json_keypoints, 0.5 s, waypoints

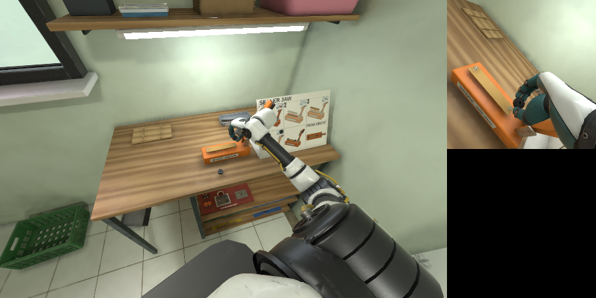R 518 -430 917, 15 1 -99, 99 4 15, 19, tips 15 29 124, 23 63 126, 6 64 125, -10 43 56, -22 41 51. Base. Head -34 45. Camera 75 -51 1449, 56 -39 -73, -56 -83 2
{"arm": {"points": [500.1, -431.3, 1035.3, 498.3, -431.0, 913.8, 537.1, -429.3, 919.5], "thumb": [15.1, 29.1, 124.1], "index": [23.4, 62.9, 125.6], "middle": [6.3, 63.8, 125.1], "ring": [-10.1, 43.0, 55.8], "little": [-22.0, 41.4, 50.7]}, "base": [0.0, 0.0, 0.000], "head": [-0.595, 0.787]}

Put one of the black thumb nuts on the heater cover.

{"arm": {"points": [498.9, -431.2, 1011.2, 504.7, -430.4, 890.7, 528.4, -429.4, 894.3], "thumb": [16.1, 38.8, 121.2], "index": [22.5, 56.9, 123.6], "middle": [6.3, 59.7, 123.1], "ring": [-10.3, 43.2, 55.6], "little": [-21.0, 40.8, 51.6]}, "base": [-0.2, -0.8, -0.001], "head": [-0.592, 0.788]}
